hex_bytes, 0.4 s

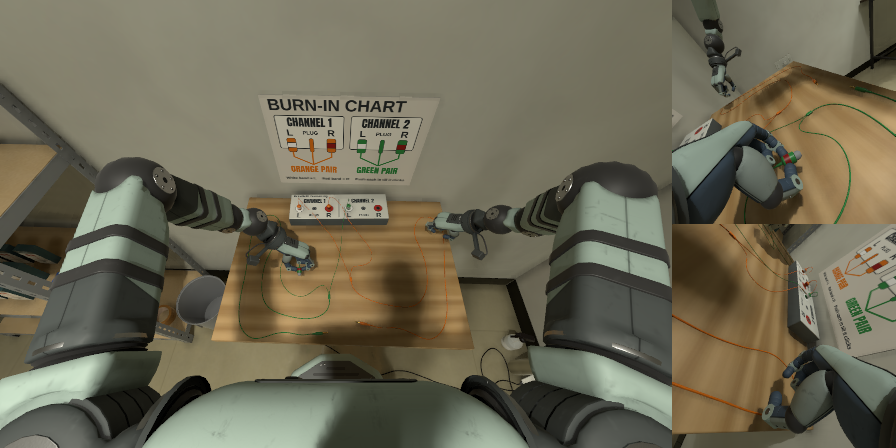R 317 687 402, 8 99 12, -85 0 53, 13, tips 14 22 91, 14 57 92, 5 36 62, -9 34 55. L -103 698 288, 4 94 -33, -100 2 -6, 4, tips 15 -27 90, 15 -49 91, 6 -37 55, -8 -35 49. Base. Head 0 57. Camera 724, 0 84 54, 100 0 0

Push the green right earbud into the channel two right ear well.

800800800800800800D618008008008008008008008008008008008007A67796FE8316CB853FFF800800800800800800800800800800800800800800800800800
